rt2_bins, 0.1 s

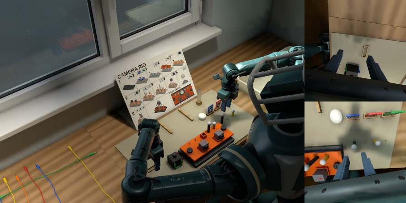R 428 -173 124, 0 0 -100, 17 -99 0, 31. L 393 299 116, 0 0 -100, 100 -9 0, 60. Base. Camera -318 773 1188, 62 -43 -65, -61 -79 -5

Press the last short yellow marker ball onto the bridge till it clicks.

0 130 111 119 128 128 133 184 128 128 128 128 128 128 116 128 128 128
